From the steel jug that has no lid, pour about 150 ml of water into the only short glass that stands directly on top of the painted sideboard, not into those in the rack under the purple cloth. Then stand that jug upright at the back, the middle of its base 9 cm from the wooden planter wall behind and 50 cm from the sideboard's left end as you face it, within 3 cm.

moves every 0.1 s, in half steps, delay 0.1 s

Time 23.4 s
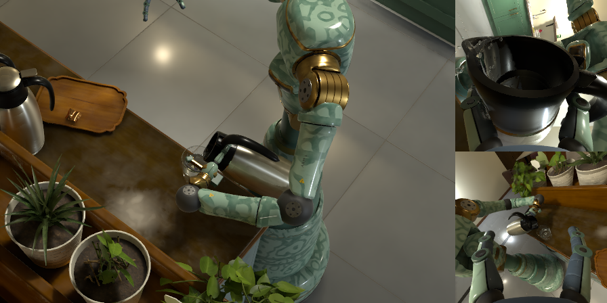C557 R492818557525539411410542493083t500451596i500549597e522842624 L533879498549509587528404494082t500539599i500446593e574864452

hold
hold
hold
hold
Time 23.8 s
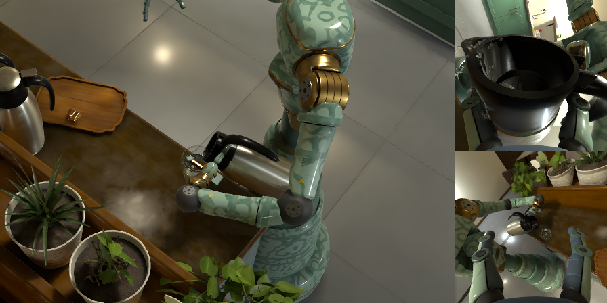C557 R492818557525539411410542493083t500451596i500549597e522842624 L533879498549509587528404494082t500539599i500446593e574864452

hold
hold
hold
hold
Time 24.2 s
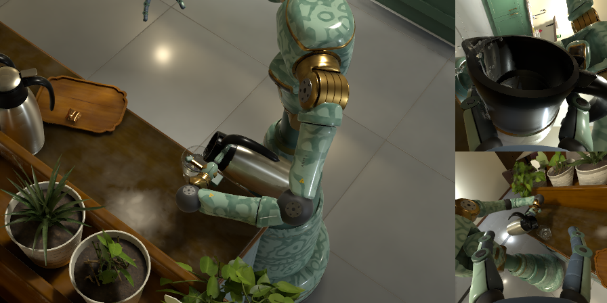C557 R492818557525539411410542493083t500450596i500549597e522842624 L533879498549509587528404494082t500539599i500446593e574864452

hold
hold
hold
hold
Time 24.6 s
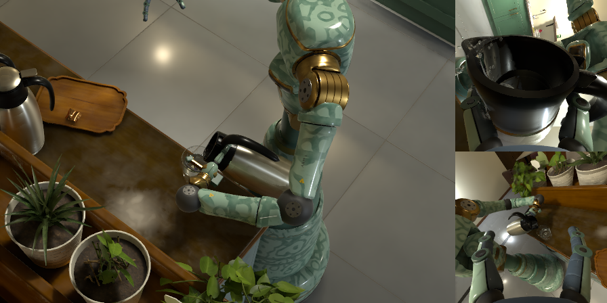C557 R492818557525539411410542493083t500450596i500549597e522842624 L533879498549509587528404494082t500539599i500446593e574864452

hold
hold
hold
hold
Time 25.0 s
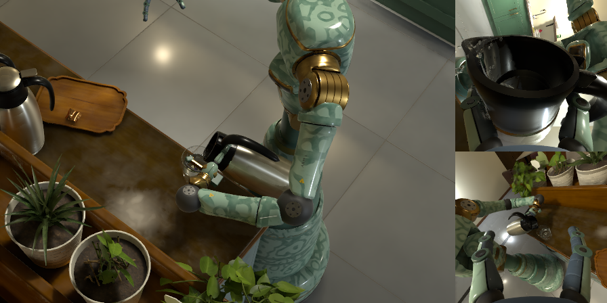C557 R492818557525539411410542493083t500451596i500549597e522842624 L533879498549509587528404494082t500539599i500446593e574864452

hold
hold
hold
hold
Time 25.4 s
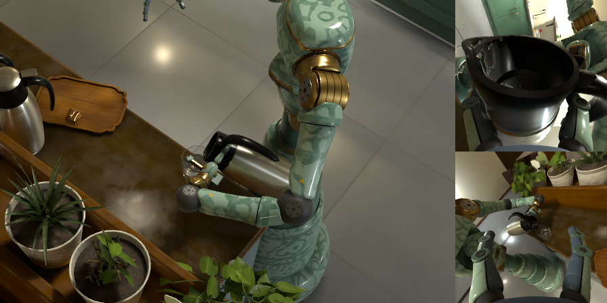C557 R492818557525539411410542493083t500451596i500549597e522842624 L533879498549509587528404494082t500539599i500446593e574864452

L503494501497500497500
L503490501499500503500
L503476501502500512500
L503458501502498518500
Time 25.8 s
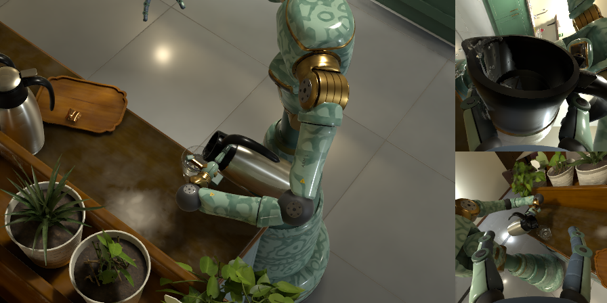C557 R492818557525539411410542493083t500450596i500549597e522842624 L533878498548513587537407493082t500539598i500446593e575864452

L499430498504498522500
L494406496504496522500
L487394494503494520500
L478388493502490518500
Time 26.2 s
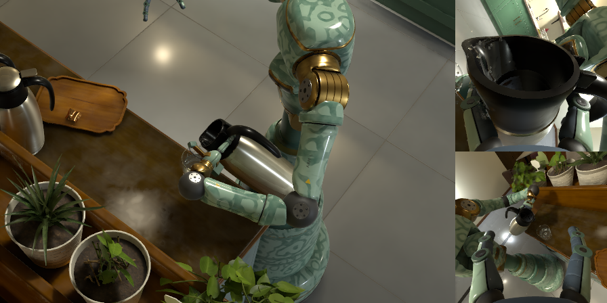C557 R492818557525539411410542493083t500451596i500549597e522842624 L531861497542520589557418492082t500539598i500447593e575858447

L470398492500486519500e477472489
L459410491501484521500e470476494
L448422491501480521500e462480501
L440430493499478522500e458484506
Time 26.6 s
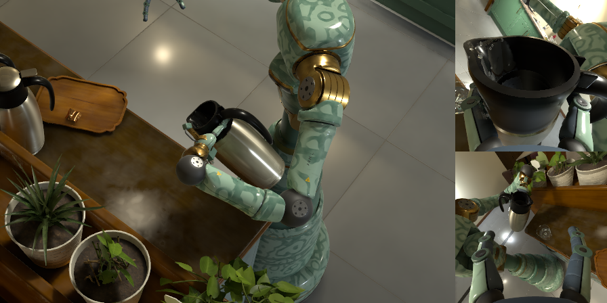C557 R492818557525539411410542493083t500450596i500549597e522842623 L522842495526526593573432498082t500540598i500448594e569853446

L432442499498476520500e453486510
L425454503496476518500e450486513
L420468509495474517500e450492520
L415480513495472517500e453494523
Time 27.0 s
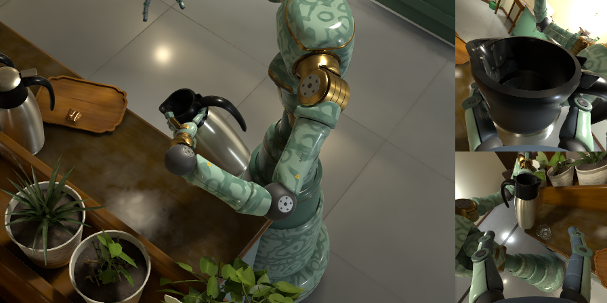C557 R492818557525539411410542493083t500450596i500549597e522842624 L505833495503530595584447514082t500542598i500449594e559850449

L412488516495472517500e452494527
L409494519493472517500e453492529
L406500522493470515500e454494533
L405506525492470513500e454496537
